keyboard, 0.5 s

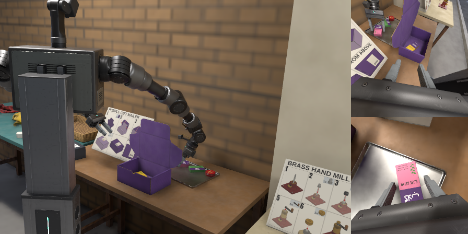R 61 764 1833, -49 87 7, 14 0 99, 74. L -356 561 1732, 72 61 -33, -41 0 -91, 45. Base. Camera 787, 1 25 97, 100 -5 0

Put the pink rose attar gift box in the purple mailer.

R> x30
